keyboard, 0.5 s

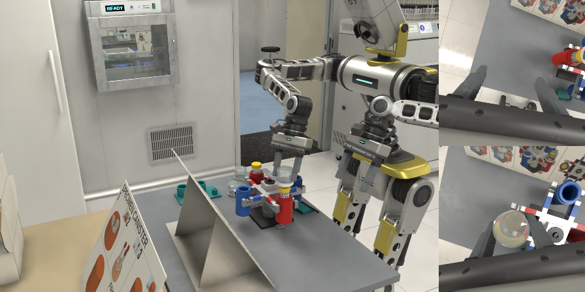R 179 523 1092, -23 93 -28, -78 0 62, 50. L 339 489 972, -38 91 -18, -44 -1 90, 80. Base. Camera 722, -1 36 93, 100 3 0

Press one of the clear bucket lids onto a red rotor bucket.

R> f3 x10
